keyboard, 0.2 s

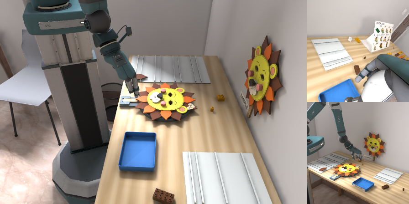R -69 433 609, 16 97 15, 45 6 -89, 24, tips 15 20 124, 15 74 125, 6 43 74. Base. Camera 695, 0 62 78, 100 0 0

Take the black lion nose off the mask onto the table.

> d24 f24 w32 i1 q4 l1
